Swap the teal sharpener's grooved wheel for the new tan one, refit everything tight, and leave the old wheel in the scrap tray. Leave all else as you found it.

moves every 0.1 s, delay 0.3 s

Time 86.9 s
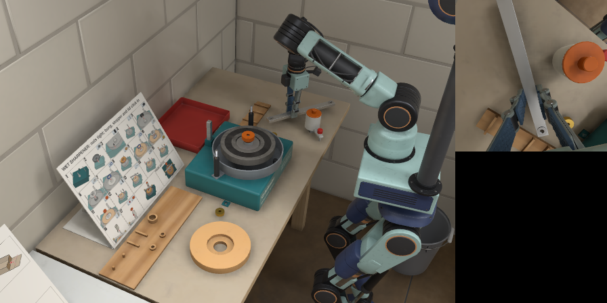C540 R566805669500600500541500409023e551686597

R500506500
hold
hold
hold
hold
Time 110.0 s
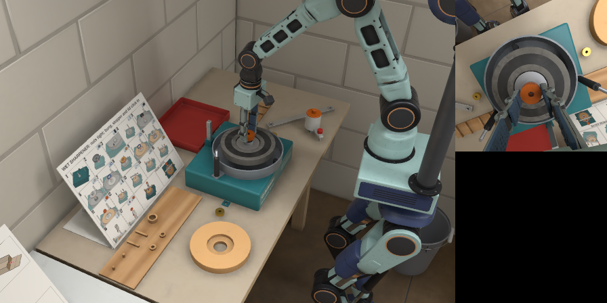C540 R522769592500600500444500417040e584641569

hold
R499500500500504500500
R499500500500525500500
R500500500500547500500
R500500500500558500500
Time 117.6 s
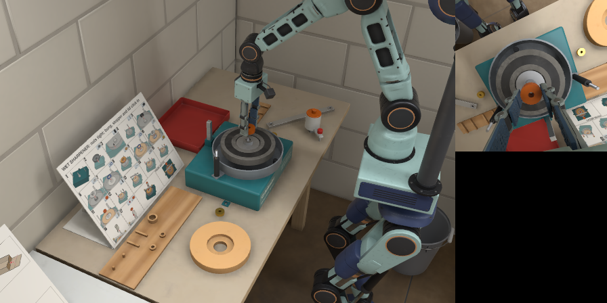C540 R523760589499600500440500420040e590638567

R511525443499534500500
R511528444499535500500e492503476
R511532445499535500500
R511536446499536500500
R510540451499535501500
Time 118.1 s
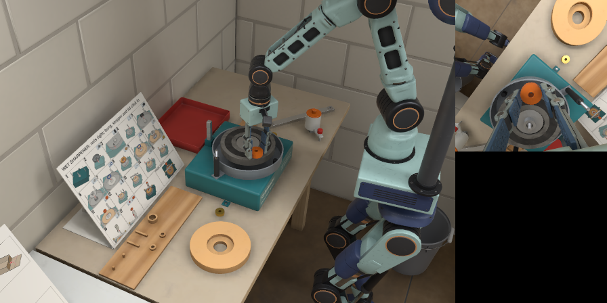C540 R528768561500600501407500463040e591638556

R509543456499534501500
R507547464499532500500
R506549472499527500500
R503543484499517501500
R502535492499509501500
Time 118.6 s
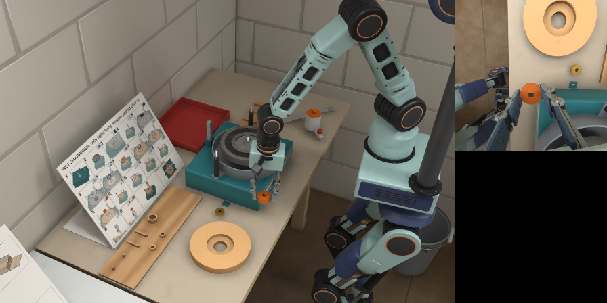C540 R534791535500600501404500527040e579647539

R500524497
R500516500499501500514
R500508500
hold
hold
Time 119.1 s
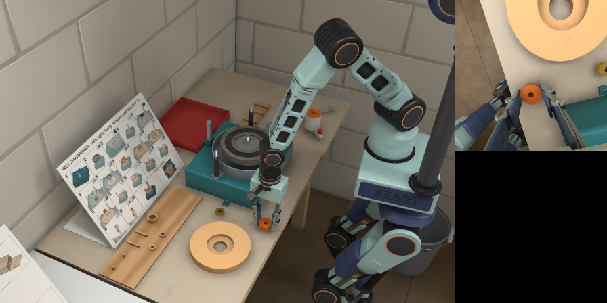C540 R535808530500600500410500543041e568657533

hold
hold
R500485501e513491497
R499469502500501500490e525480499
R498456508500508500500
R496449518501515500500
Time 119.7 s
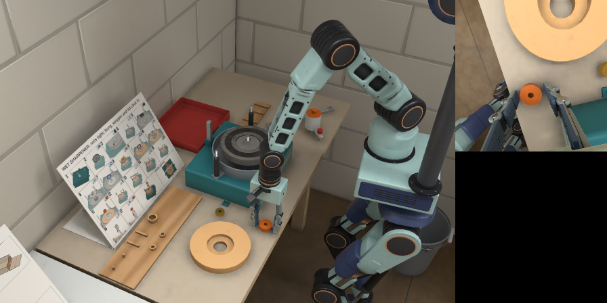C540 R535808531500600500410500543055e569656533

R494449530500520500500
R493452540500523499500
R491458548500524499500
R489462553501525499500
R488467556501525499500
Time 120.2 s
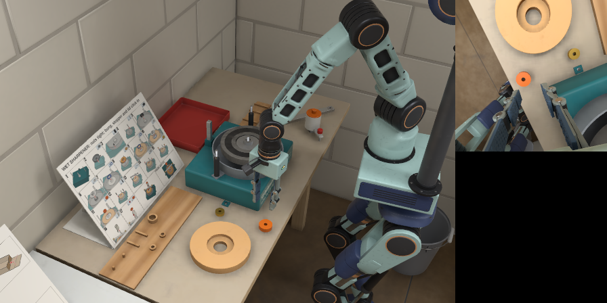C540 R533783540499600499423500563044e587642540

R487471559501525500500
R488475560501525500500e496500510
R488479559501524500500
R489491552501519500500
R491502546501514500500
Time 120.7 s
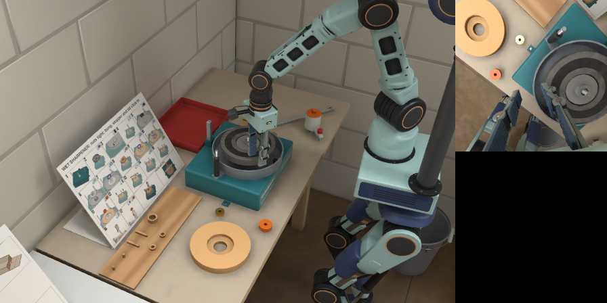C540 R527765569500600500459500591044e591638550

R494511529500507500500
R497515514
R499511504501500500500
hold
R500500499
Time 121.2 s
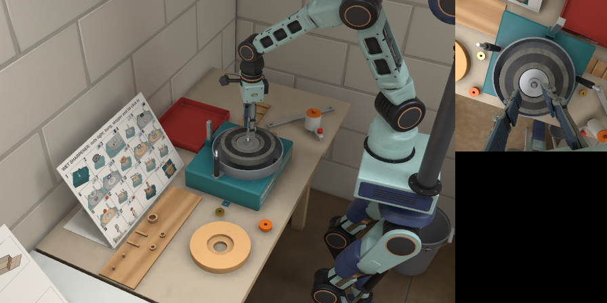C540 R522764592500600499484501599044e581642554

hold
R500502500
R500510500
R500518500
R500520500
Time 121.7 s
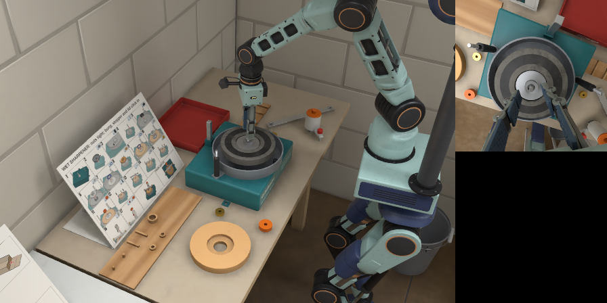C540 R522766592500600500484500599044e581643554

R500517500
R500509500
hold
hold
R500500500500501500460
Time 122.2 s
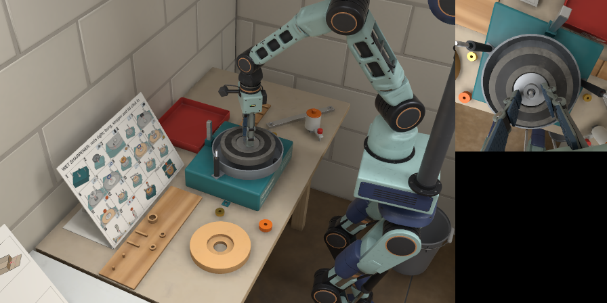C540 R522774592500600500484500599044e576646554

R500500500500501500460
R500500500500500500460
R500500500500500500462
R500500500
hold
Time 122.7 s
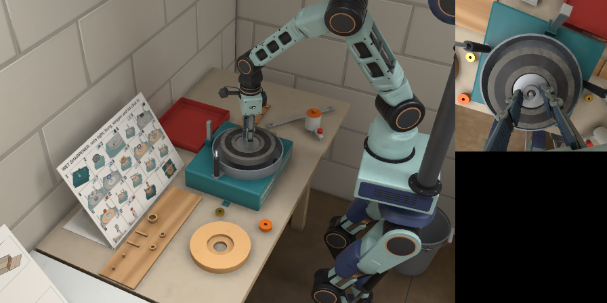C540 R522774592500600500485500599031e576646554

hold
hold
R500487500
R500473500
R501465501e520488497
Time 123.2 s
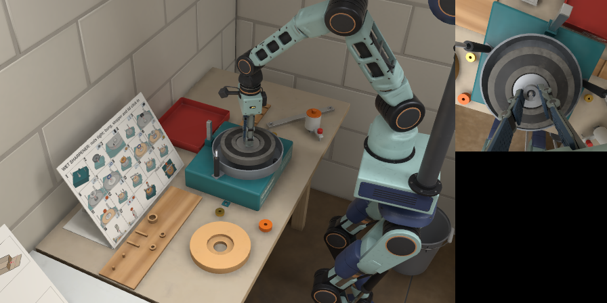C540 R522774592500600500485500599030e576646554

R504466503e520489498
R514474512500503500500
R526485523500506500500
R537501532500508500500
R542515538500510499500
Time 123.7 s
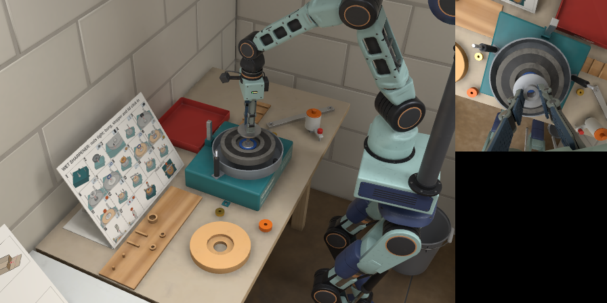C540 R525758594500600501487499599030e586640554

R545524540500512499500
R543528538500512499500
R541532535501512500500e484508516
R539536534501512500500
R535541530501511500500
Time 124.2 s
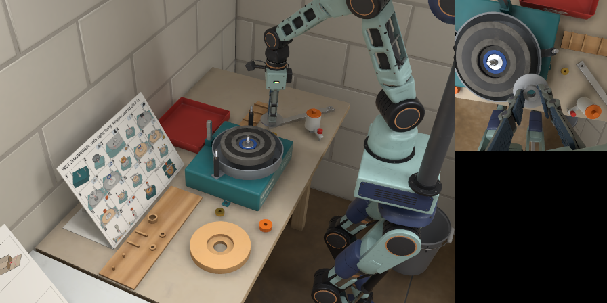C540 R547766614500600499506501600030e589639563

R531546527500511499500
R524550521501511499500
R517552515501509500500
R510545508501505501500e484524535
R504534503500503501500
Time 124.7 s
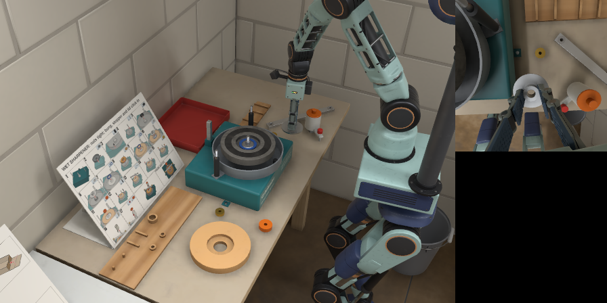C540 R564790629500600500528500596030e575649580

R501523500
R500515500500500500515
R500507500
hold
hold
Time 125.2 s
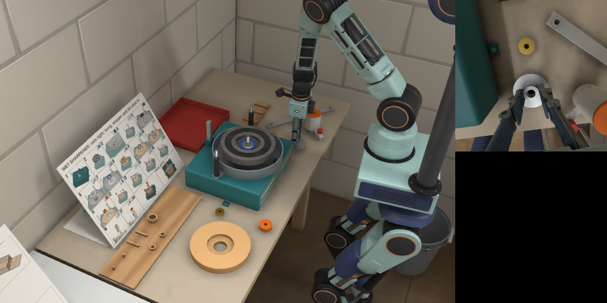C540 R567808632500600500533500594032e569659594

hold
hold
R499487500500501500500
R499472500500502500516
R499458499499508501500
R498451497497514501500
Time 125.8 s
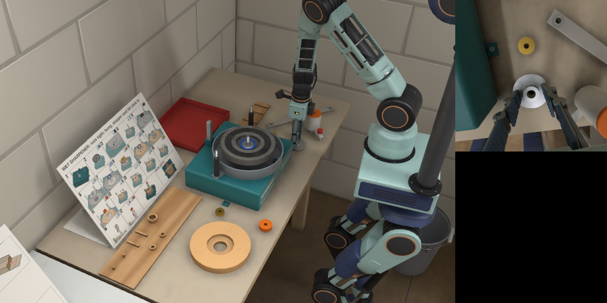C540 R567808631500600500533500594045e570658593

R489450488496517502500
R479456478496518502500
R470464470496519502500e513486462
R464471466496520502500
R461477463496520502500
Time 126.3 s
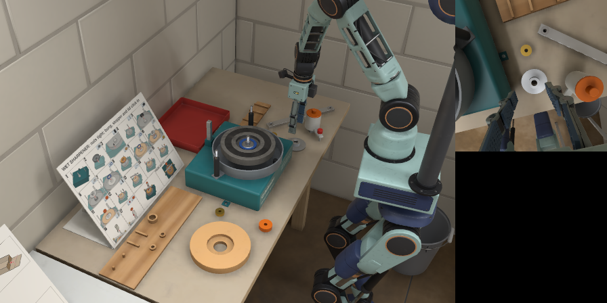C540 R564784628496600496552505585061e580645575

R462481463497518502500
R465484466498515503500
R470488471498511503500
R479497480498506502500
R488504488
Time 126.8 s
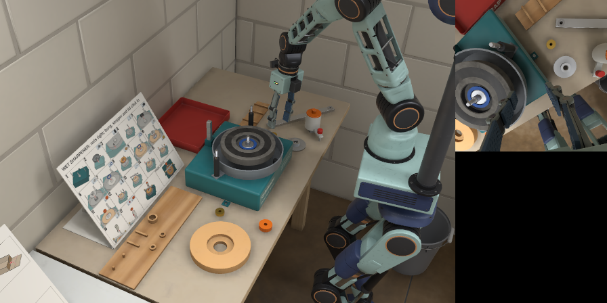C540 R545770609491599493578511562061e586640559

R494505494
R498502498500500500500
R500500500
hold
R500501500
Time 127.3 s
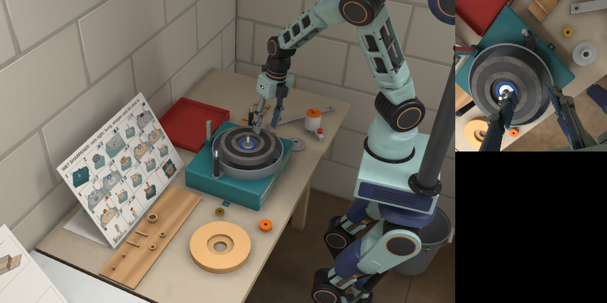C540 R537769602488599493582514555061e585641556

R499507500
R498513500
R498514500
R499512499
R499510499
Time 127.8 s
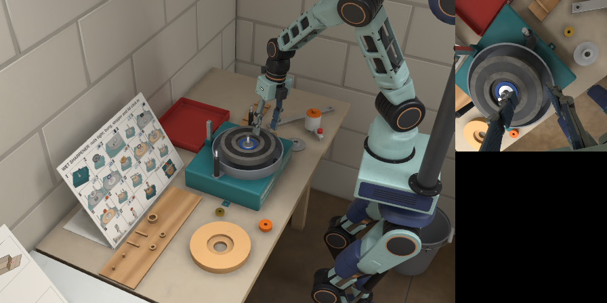C540 R536772602489599493582514555061e583642557

R499509499
R499506499
hold
hold
R500500500500500500460
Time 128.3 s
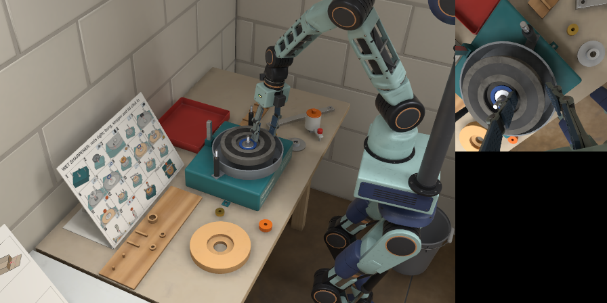C540 R535777601489599493582514555061e579644558

R500500500500500500460
R500500500500500500460
R500501500500500500460
R500501500500500500490
R500501500500500500490
R499500500500500500490
